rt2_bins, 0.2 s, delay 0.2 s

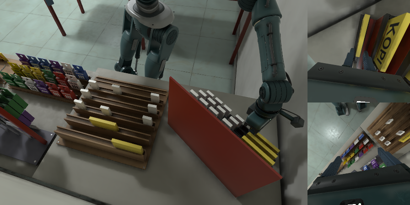R 416 26 374, 0 0 -100, 0 100 0, 110. L 112 775 58, 0 14 -99, 100 -6 -1, 27. Base. Camera 548 776 695, -33 -44 -84, -76 65 -4

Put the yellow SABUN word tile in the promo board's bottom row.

0 128 128 128 128 128 128 0 117 117 153 128 128 128 119 128 128 128
